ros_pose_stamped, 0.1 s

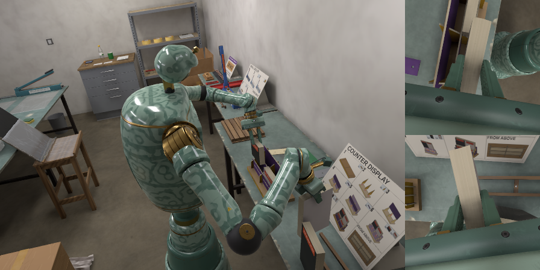R 458 -306 229, 42 10 -90, 23 -97 -1, 26. L 419 175 192, -1 -52 -85, -100 1 0, 26. Base. Camera 25 -987 933, 9 87 -48, 98 -18 -13
right_pose: {position: {x: 0.4577, y: -0.3063, z: 0.2294}, orientation: {x: -0.969, y: -0.110, z: -0.218, w: 0.029}}
right_gripper: {position: 0.0262}
left_pose: {position: {x: 0.4186, y: 0.1754, z: 0.1919}, orientation: {x: 0.677, y: -0.683, z: 0.191, w: 0.194}}
left_gripper: {position: 0.0261}
base: {forward: 0.0000, left: 0.0000, turn_left: 0.000}

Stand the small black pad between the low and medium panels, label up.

right_pose: {position: {x: 0.4574, y: -0.3063, z: 0.2307}, orientation: {x: -0.969, y: -0.110, z: -0.219, w: 0.029}}
right_gripper: {position: 0.0000}
left_pose: {position: {x: 0.4200, y: 0.1752, z: 0.1895}, orientation: {x: 0.677, y: -0.683, z: 0.192, w: 0.194}}
left_gripper: {position: 0.0204}
